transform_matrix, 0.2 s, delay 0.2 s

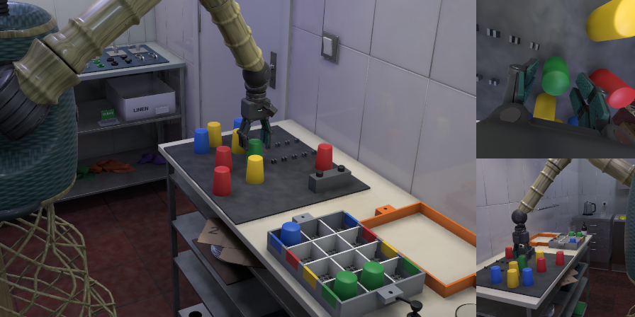R 740 103 81, 0 -1 -100, -98 -21 0, 67. Base. Camera 227 -1512 841, 25 87 -44, 96 -27 1
matrix: 0.209 -0.978 -0.002 0.740 -0.978 -0.209 -0.006 0.103 0.005 0.003 -1.000 0.081; gripper: 0.067
base: 0.000 0.000 0.000

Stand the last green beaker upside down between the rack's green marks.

matrix: 0.208 -0.978 0.000 0.741 -0.978 -0.208 -0.005 0.102 0.005 0.001 -1.000 0.077
